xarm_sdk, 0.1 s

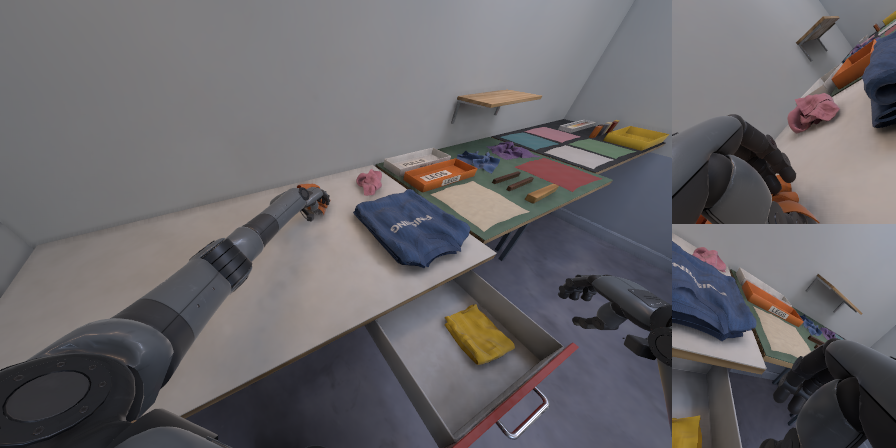R 516 -370 947, 28 3 -96, 95 12 28, 35, tips 17 21 123, 26 73 124, 6 73 124, -15 72 121. L 844 302 833, 49 -15 -86, -83 21 -51, 28, tips 17 -24 123, 25 -68 125, 6 -68 124, -14 -66 121. Base. Head 17 40. Camera 132 25 1380, 73 23 -64, 30 -96 0
right.set_servo_cartesian([516.2, -370.0, 946.6, 163.8, 0.1, 97.4])
right.set_gripper_position(308)
right.move_thumb(17.3, 21.2, 123.0)
right.move_index(25.9, 72.6, 124.4)
right.move_middle(5.6, 72.5, 124.2)
right.move_ring(-14.9, 72.4, 120.7)
left.set_servo_cartesian([844.0, 302.4, 832.6, -149.1, -1.4, -104.9])
left.set_gripper_position(245)
left.move_thumb(17.0, -24.0, 123.3)
left.move_index(25.5, -68.4, 124.7)
left.move_middle(5.6, -68.0, 124.4)
left.move_ring(-14.3, -66.2, 120.8)
base.move(0.0, 0.0, 0.0)
head.move(17.2, 40.0)

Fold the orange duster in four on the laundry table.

right.set_servo_cartesian([516.0, -369.8, 946.8, 163.8, 0.1, 97.4])
right.set_gripper_position(310)
right.move_thumb(17.2, 21.1, 123.0)
right.move_index(25.5, 73.0, 124.5)
right.move_middle(5.6, 73.0, 124.7)
right.move_ring(-15.1, 72.8, 120.7)
left.set_servo_cartesian([841.4, 303.8, 831.2, -150.2, -1.5, -104.4])
left.set_gripper_position(180)
left.move_thumb(17.0, -27.0, 123.3)
left.move_index(25.5, -63.4, 124.7)
left.move_middle(5.6, -63.0, 124.4)
left.move_ring(-14.3, -61.2, 120.8)
head.move(17.1, 40.1)
